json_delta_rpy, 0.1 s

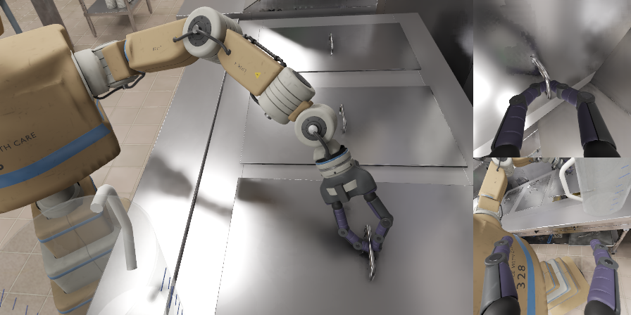R 263 -104 398, 17 85 -50, 80 -41 -43, 126, tips 0 -74 146, 0 74 147. L 663 521 215, 68 5 -73, 54 63 55, 0, tips 0 3 144, 0 -9 147. Camera 851 197 778, -65 29 -70, 49 86 -10

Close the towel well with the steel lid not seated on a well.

{"left": {"position": {"x": -1.9, "y": -0.3, "z": -5.1}}}
